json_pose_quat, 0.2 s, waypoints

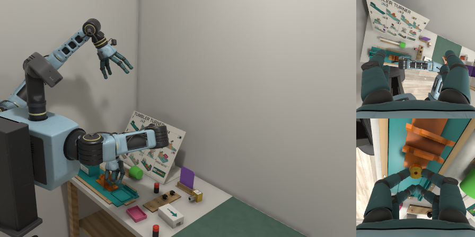R 382 -110 833, 0 -11 -99, 100 -2 0, 18, tips 18 -17 130, 19 18 131, -19 5 128, -19 -5 127. L 455 -68 1367, 35 -36 -87, -7 -93 36, 112, tips 19 66 131, 19 -66 131, -19 -66 131, -19 66 131. Base. Camera -724 -929 1697, 85 39 -35, 44 -90 7
{"right": {"position": [0.382, -0.110, 0.833], "rotation": [0.038, 0.712, 0.700, -0.038], "gripper": 0.018, "thumb": [0.018, -0.017, 0.130], "index": [0.019, 0.018, 0.131], "middle": [-0.019, 0.005, 0.128], "ring": [-0.019, -0.005, 0.127]}, "left": {"position": [0.455, -0.068, 1.367], "rotation": [0.184, 0.966, 0.000, 0.182], "gripper": 0.112, "thumb": [0.019, 0.066, 0.131], "index": [0.019, -0.066, 0.131], "middle": [-0.019, -0.066, 0.131], "ring": [-0.019, 0.066, 0.131]}, "base": [0.000, 0.000, 0.000]}

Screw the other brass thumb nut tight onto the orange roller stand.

{"right": {"position": [0.382, -0.110, 0.826], "rotation": [0.037, 0.715, 0.697, -0.035], "gripper": 0.004, "thumb": [0.018, 0.003, 0.121], "index": [0.019, -0.014, 0.114], "middle": [-0.019, -0.017, 0.115], "ring": [-0.019, 0.015, 0.115]}, "base": [0.000, 0.000, 0.001]}
